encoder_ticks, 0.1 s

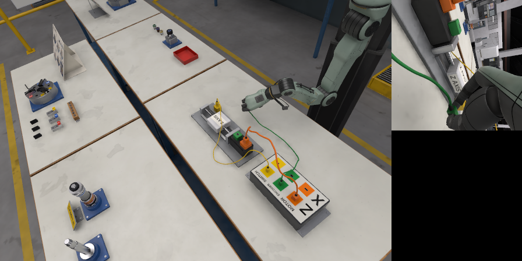R joints 28 3 128 -27 -81 -24, 454 -336 941, -19 -60 -78, 91 -41 10, 4, tips 20 39 149, 22 71 151, 8 54 76, -14 52 67. Torso joints 616. Base. Camera 1284 156 1955, -41 -48 -77, -63 76 -14
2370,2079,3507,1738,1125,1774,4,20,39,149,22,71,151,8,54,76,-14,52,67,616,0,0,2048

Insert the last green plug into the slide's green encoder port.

2363,2122,3518,1730,1069,1856,0,21,49,146,23,60,148,8,55,76,-14,52,67,616,0,0,2048
